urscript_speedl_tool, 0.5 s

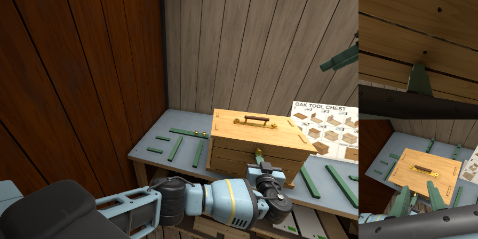R 401 67 387, -21 72 66, 95 0 30, 34. L 326 430 423, 25 3 97, -97 7 25, 0. Base. Head 30 31. Camera 599, 0 51 86, 100 0 0

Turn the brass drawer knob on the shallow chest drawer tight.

speedl(in_tool([0.000, 0.000, 0.000, 0.00, 0.00, 0.00]), a=5) # right
rq_move(176) # right
speedl(in_tool([-0.016, 0.002, -0.056, 0.03, -0.04, -0.29]), a=5) # left
rq_move(204) # left
set_base([0.000, 0.000, 0.000])
set_head([0.00, 0.00])
